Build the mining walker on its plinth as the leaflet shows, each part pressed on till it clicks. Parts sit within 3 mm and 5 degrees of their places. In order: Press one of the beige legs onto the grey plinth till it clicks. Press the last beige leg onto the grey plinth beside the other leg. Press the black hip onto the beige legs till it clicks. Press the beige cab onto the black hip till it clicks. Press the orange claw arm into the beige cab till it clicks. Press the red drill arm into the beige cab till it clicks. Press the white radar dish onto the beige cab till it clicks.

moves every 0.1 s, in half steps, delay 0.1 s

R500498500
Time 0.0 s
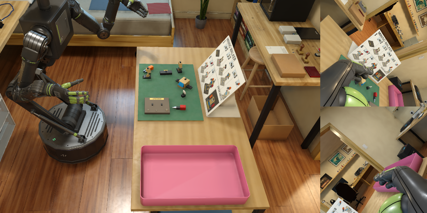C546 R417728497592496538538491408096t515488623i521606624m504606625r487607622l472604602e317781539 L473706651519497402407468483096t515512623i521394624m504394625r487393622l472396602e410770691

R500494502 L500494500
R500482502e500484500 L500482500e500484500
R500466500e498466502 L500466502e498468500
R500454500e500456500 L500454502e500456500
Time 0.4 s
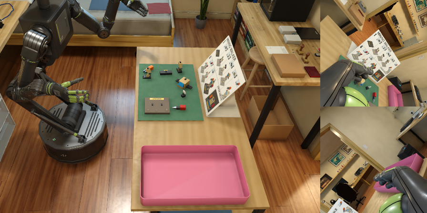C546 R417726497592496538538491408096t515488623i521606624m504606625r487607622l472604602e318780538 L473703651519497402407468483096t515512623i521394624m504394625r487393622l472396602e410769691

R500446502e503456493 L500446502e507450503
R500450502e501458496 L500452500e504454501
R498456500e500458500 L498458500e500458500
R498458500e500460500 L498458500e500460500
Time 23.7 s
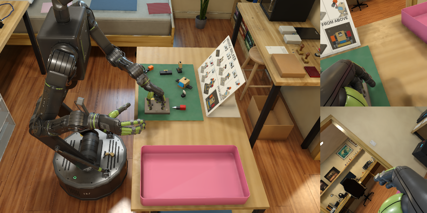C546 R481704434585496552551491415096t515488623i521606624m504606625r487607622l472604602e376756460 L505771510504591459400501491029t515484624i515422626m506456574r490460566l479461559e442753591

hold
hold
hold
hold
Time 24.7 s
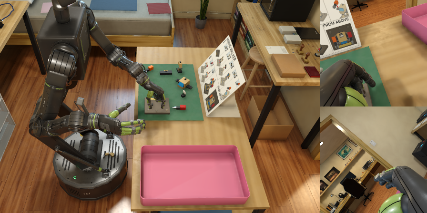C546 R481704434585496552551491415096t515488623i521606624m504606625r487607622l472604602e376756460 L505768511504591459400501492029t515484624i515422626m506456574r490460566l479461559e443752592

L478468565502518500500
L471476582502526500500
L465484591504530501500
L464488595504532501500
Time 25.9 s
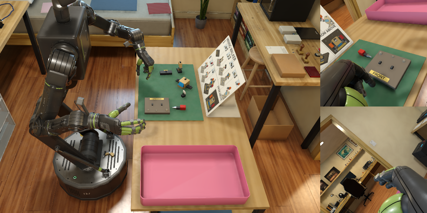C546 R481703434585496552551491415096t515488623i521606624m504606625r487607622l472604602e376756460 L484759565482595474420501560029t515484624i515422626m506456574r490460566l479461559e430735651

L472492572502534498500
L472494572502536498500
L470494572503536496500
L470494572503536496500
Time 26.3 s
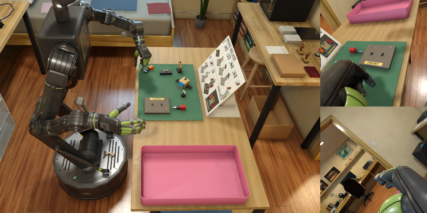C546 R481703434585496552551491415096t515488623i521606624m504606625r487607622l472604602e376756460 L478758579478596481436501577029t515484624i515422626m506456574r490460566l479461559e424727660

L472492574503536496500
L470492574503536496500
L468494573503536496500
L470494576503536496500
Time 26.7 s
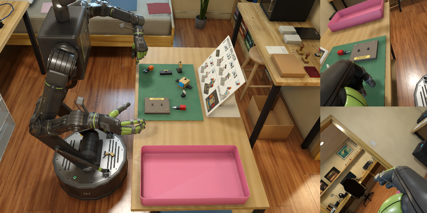C546 R481703434585496552551491415096t515488623i521606624m504606625r487607622l472604602e376756460 L472756596478597489458501591029t515484624i515422626m506456574r490460566l479461559e416717668

L469492580503536496500
L466492583501536496500
L466492585501536496500
L463492589501536496500
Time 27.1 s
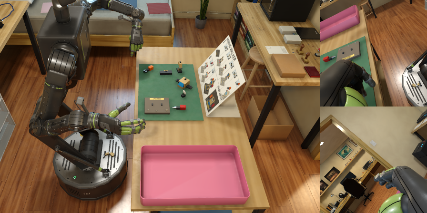C546 R481703435585496552551491415096t515488623i521606624m504606625r487607622l472604602e376756460 L465755614479598496484501599029t515484624i515422626m506456574r490460566l479461559e409706673

L463492589501534496500
L467492581500530498500
L471492570500524498500
L477494557500518498500
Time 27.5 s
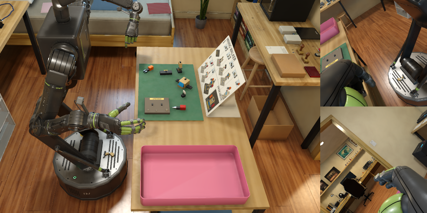C546 R481703435585496552551491415096t515488623i521606624m504606625r487607622l472604602e376756460 L457753633481598501508501600029t515484624i515422626m506456574r490460566l479461559e403692676

L481494545500514498500
L488496532500510500500
L492498521500506500500
L496498509
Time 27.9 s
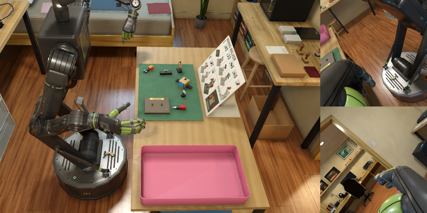C546 R481703435585496552551491415096t515488623i521606624m504606625r487607622l472604602e376756460 L453752642483598502517501598029t515484624i515422626m506456574r490460566l479461559e401684676

hold
hold
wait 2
L501500496
hold
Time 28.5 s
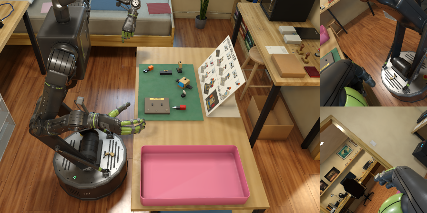C546 R481703435585496552551491415096t515488623i521606624m504606625r487607622l472604602e376756460 L453752643483598502518501598029t515484624i515422626m506456574r490460566l479461559e400683676

hold
L500498498
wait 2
R491504492 L485502493
R483508485 L468508486500498500500
R474512475 L451514477500496500500
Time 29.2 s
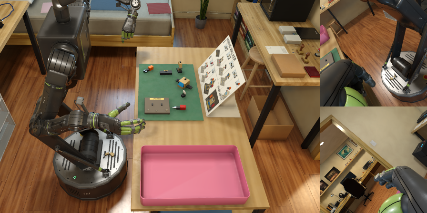C546 R480704434585496552551491415096t515488623i521606624m504606625r487607622l472604602e375756461 L452753642483598502518501598029t515484624i515422626m506456574r490460566l479461559e400681676

R467514470 L443518469500494500500
R461516466 L443528457500494498500
R460520464 L449536448500494498500
R460520464 L458544439500492500500
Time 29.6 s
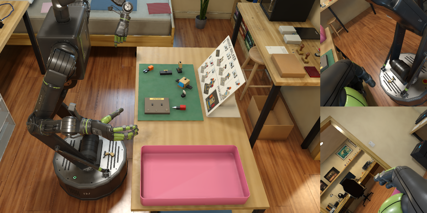C546 R473707428585496552551491415096t515488623i521606624m504606625r487607622l472604602e369754462 L441758636483599502514500599029t515484624i515422626m506456574r490460566l479461559e398669674

R460518464 L471548436500492500500
R460520464 L484550432498492498500
R460522464 L492552431498492498500
R460520464 L497552430500492498500
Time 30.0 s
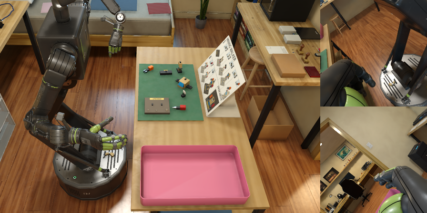C546 R462712420585496552551491415096t515488623i521606624m504606625r487607622l472604602e365753466 L433770620484599501508500600029t515484624i515422626m506456574r490460566l479461559e400678676

R460520464 L499552431500492498500
R463518469 L501552431500492498500
R469514472 L501552431500492498500
R476512477 L501546439500492498500
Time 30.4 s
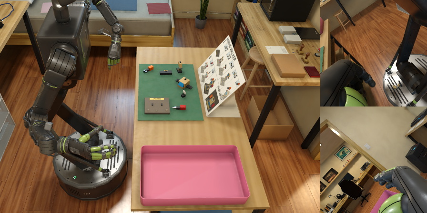C546 R454716413585495552551491415096t515488623i521606624m504606625r487607622l472604602e365753467 L433781607485599500502500600029t515484624i515422626m506456574r490460566l479461559e400694676

R483510483 L502540447
R488506488 L502534458500496498500
R494504491 L500526467
R497502495 L500518476
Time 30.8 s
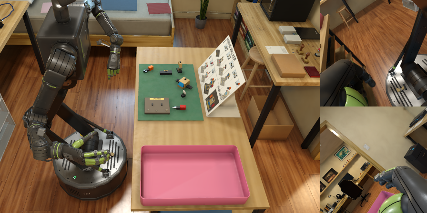C546 R449718409585495552551491415096t515488623i521606624m504606625r487607622l472604602e364753467 L433791594486599500497500600029t515484624i515422626m506456574r490460566l479461559e401714671

L501512484
hold
hold
hold
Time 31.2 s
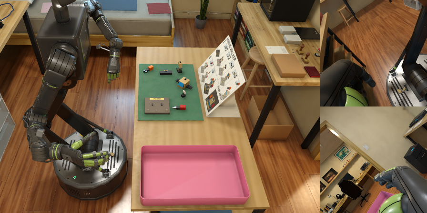C546 R449718408585496552551491415096t515488623i521606624m504606625r487607622l472604602e364753467 L433794591486599500497500600029t515484624i515422626m506456574r490460566l479461559e401717670

hold
hold
R504498501
L502500502
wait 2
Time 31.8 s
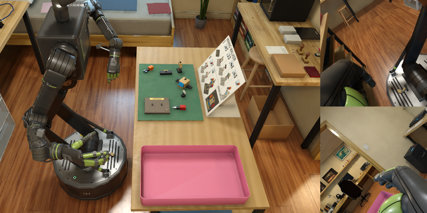C546 R449718408585496552551491415096t515488623i521606624m504606625r487607622l472604602e364753467 L433794591486599500497500600029t515484624i515422626m506456574r490460566l479461559e401717670

hold
R502500500 L502500500
R502506500e500508498 L502504498e500506500
R502514500e500514498 L502512498e500514500
R502518500e500520498 L500518500e498520500
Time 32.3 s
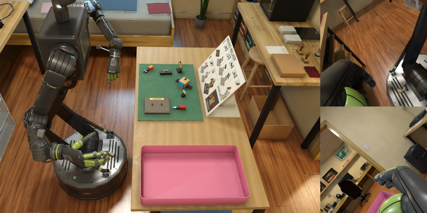C546 R449719409585496552551491415096t515488623i521606624m504606625r487607622l472604602e365753467 L433795591486599500497500600029t515484624i515422626m506456574r490460566l479461559e401717670

R502524500e500526498 L502524500e498524502
R502532500e500534498 L502532500e500532500
R502538500e500538498 L502538500e500538500
R502542500e500542500 L502542500e500542500
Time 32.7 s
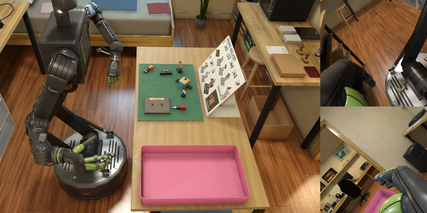C546 R449727409585496552551491415096t515488623i521606624m504606625r487607622l472604602e365761467 L433802591486599500497500600029t515484624i515422626m506456574r490460566l479461559e401725670

R502548500e502544502 L502548500e498544500
R502552500e503544505 L502552500e498546498
R502544500e502540500 L500544500e498542500
R502536500e500540498 L500538500e500538502
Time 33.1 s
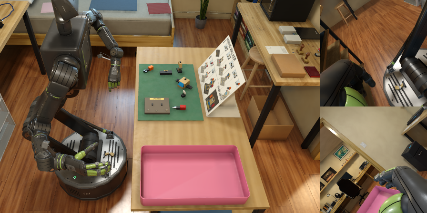C546 R449737409585495552551491415096t515488623i521606624m504606625r487607622l472604602e365769467 L433812591486599500497500600029t515484624i515422626m506456574r490460566l479461559e401733670

R502538500e500540498 L502540500e500540500
R502538500e500540498 L502538500e500538500
R502540500e500540498 L502538500e500538500
R502540498e500540500 L502538500e498540500
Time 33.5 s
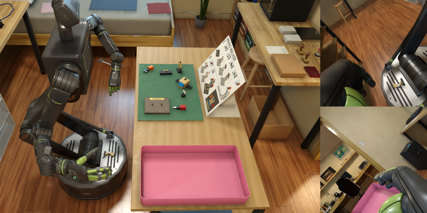C546 R449746409585495552551491415096t515488623i521606624m504606625r487607622l472604602e365778467 L433821591486599500497500600029t515484624i515422626m506456574r490460566l479461559e401742670

R502538498e500538498 L502538500e498540500
R502536500e498538498 L502538500e500538502
R502540500e498540500 L502540498e500538500
R502540500e500540500 L500538498e500538500
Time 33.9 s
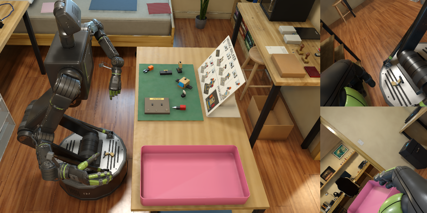C546 R449754408585495552551491415096t515488623i521606624m504606625r487607622l472604602e365787467 L433830591486599500497500600029t515484624i515422626m506456574r490460566l479461559e401751670

R502538500e500540500 L500538500e498536502
R502536500e500540500 L502538500e498536502
R502536500e500538500 L502536500e500538502
R502536500e498538500 L502536500e500536502
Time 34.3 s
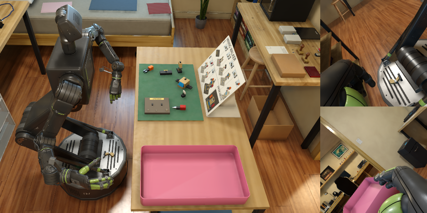C546 R449763408585495552551491415096t515488623i521606624m504606625r487607622l472604602e365796467 L433838591486599500497500600029t515484624i515422626m506456574r490460566l479461559e401760670

R502538500e498538500 L502538500e500538502
R502542500e500540500 L502542500e498540500
R502540500e500540500 L502540500e498540500
R502538500e500540500 L500538500e498538502
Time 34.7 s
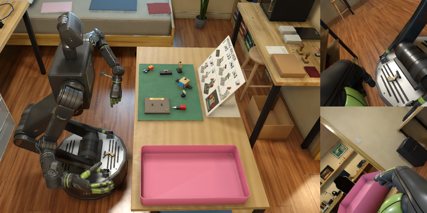C546 R449772408585495552551491415096t515488623i521606624m504606625r487607622l472604602e365804467 L433847591486599500497500600029t515484624i515422626m506456574r490460566l479461559e401769670

R502536500e500540498 L500536500e500536502
R502540500e500540500 L502540500e500538502
R502540500e500540500 L502540500e500538500
R502540500e500540500 L502540500e498540500
